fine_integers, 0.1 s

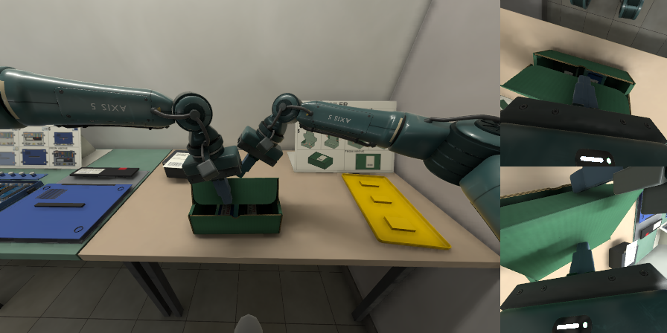R 510 23 139, 0 55 -84, 0 84 55, 0. L 416 52 129, 0 -22 -98, 0 98 -22, 0. Base. Camera 118 -1 407, 84 -1 -54, -1 -100 0
51026,2325,13883,-10,-30086,-8997,0,41640,5250,12911,6,-31193,3500,0,0,0,0

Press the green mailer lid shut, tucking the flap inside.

50572,2329,12978,-2,-30072,-8975,0,42107,5310,11633,16,-31240,3507,35,8,-5,-2
